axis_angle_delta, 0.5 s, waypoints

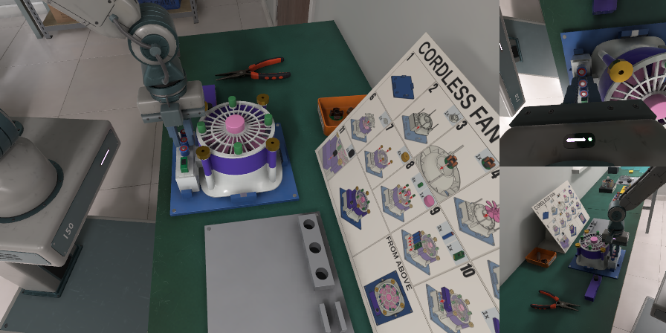R 403 96 70, 0 0 -100, 98 22 0, 17. Camera 605 -335 542, -10 61 -78, 99 10 -5

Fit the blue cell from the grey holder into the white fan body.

position: 0.0 0.0 -0.1; rotation: 1.00 0.01 -0.03 0.2; gripper: 3.2
